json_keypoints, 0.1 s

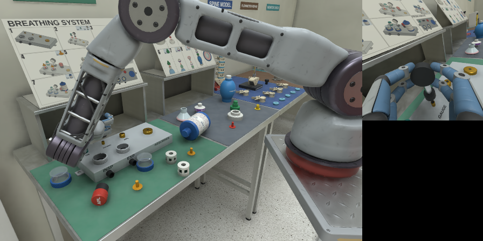R 877 -225 142, 9 -99 -13, -96 -5 -26, 30, tips 19 -22 146, 18 24 146, -18 23 146, -18 -24 146. Base. Camera 557 488 472, 4 -91 -42, -100 -4 0
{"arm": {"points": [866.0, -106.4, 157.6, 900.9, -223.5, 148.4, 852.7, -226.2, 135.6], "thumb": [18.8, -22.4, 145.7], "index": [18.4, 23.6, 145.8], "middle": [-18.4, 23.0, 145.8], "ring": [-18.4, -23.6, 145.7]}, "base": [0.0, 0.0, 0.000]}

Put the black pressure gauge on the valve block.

{"arm": {"points": [865.4, -101.0, 151.1, 893.3, -218.5, 140.1, 859.1, -220.4, 131.0], "thumb": [17.7, -2.2, 137.6], "index": [19.4, -7.4, 131.8], "middle": [-17.4, -7.2, 132.8], "ring": [-17.4, 7.4, 132.7]}}
